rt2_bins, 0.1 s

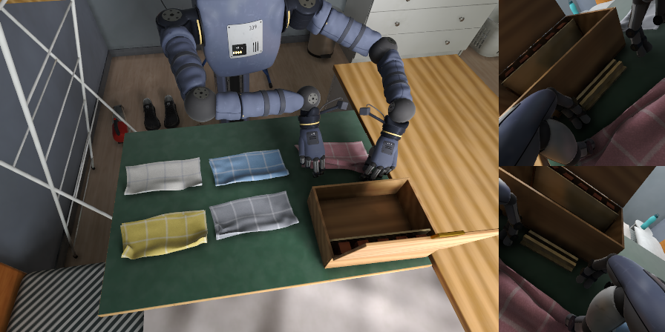R 550 102 41, 5 11 -99, 97 -25 3, 48, tips 15 15 124, 24 78 125, 6 78 125, -10 40 66, -21 39 59. L 615 259 16, -2 -13 -99, -83 56 -6, 22, tips 15 -29 124, 24 -66 126, 6 -66 125, -10 -40 66, -21 -39 60. Base. Camera 998 -274 799, -55 18 -82, 31 95 0

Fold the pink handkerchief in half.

0 122 131 129 128 129 127 117 128 128 128 128 128 128 128 128 128 128 128 128 128 128 128 128 128 128 128 128 128 179 128 128 128 128 128 128 128 128 128 128 128 128 128 128 128 128 128 128
